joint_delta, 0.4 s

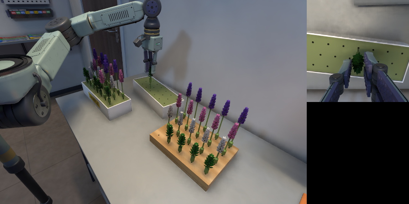R joints -62 105 74 97 73 104 139, 708 92 184, 0 0 -100, -2 100 0, 20. Torso joints 613. Base. Camera 297 -447 461, 51 64 -56, 79 -61 2

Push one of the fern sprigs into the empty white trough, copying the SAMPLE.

R495486512515513487496496
